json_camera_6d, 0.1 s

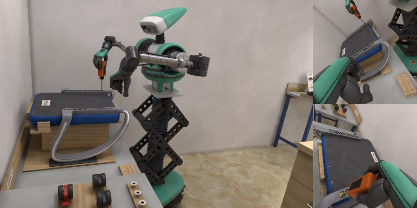R -388 -258 1703, -11 95 29, -41 22 -89, 36, tips 14 17 124, 21 67 126, 4 68 125, -12 59 121, -27 63 110. L -155 -36 1083, -11 95 30, 50 31 -81, 13, tips 17 -27 106, 17 -66 107, 6 -43 74, -10 -41 65, -21 -39 59. Base. Camera 739, 10 -95 -30
{"right": {"position": [-0.388, -0.258, 1.703], "rotation": [0.908, 0.212, -0.362, -0.405, 0.225, -0.886], "gripper": 0.036, "thumb": [0.014, 0.017, 0.124], "index": [0.021, 0.067, 0.126], "middle": [0.004, 0.068, 0.125], "ring": [-0.012, 0.059, 0.121], "little": [-0.027, 0.063, 0.110]}, "left": {"position": [-0.155, -0.036, 1.083], "rotation": [0.860, -0.060, 0.508, 0.499, 0.312, -0.808], "gripper": 0.013, "thumb": [0.017, -0.027, 0.106], "index": [0.017, -0.066, 0.107], "middle": [0.006, -0.043, 0.074], "ring": [-0.010, -0.041, 0.065], "little": [-0.021, -0.039, 0.059]}, "base": [0.000, 0.000, 0.000]}

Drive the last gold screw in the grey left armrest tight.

{"right": {"position": [-0.388, -0.253, 1.705], "rotation": [0.908, 0.207, -0.363, -0.406, 0.228, -0.885], "gripper": 0.021, "thumb": [0.017, 0.052, 0.114], "index": [0.020, 0.047, 0.119], "middle": [0.004, 0.057, 0.121], "ring": [-0.012, 0.056, 0.120], "little": [-0.027, 0.064, 0.110]}, "left": {"position": [-0.156, -0.036, 1.083], "rotation": [0.860, -0.061, 0.507, 0.499, 0.312, -0.809], "gripper": 0.013, "thumb": [0.017, -0.027, 0.106], "index": [0.017, -0.066, 0.107], "middle": [0.006, -0.043, 0.074], "ring": [-0.010, -0.041, 0.065], "little": [-0.021, -0.039, 0.059]}, "base": [0.000, 0.000, 0.000]}
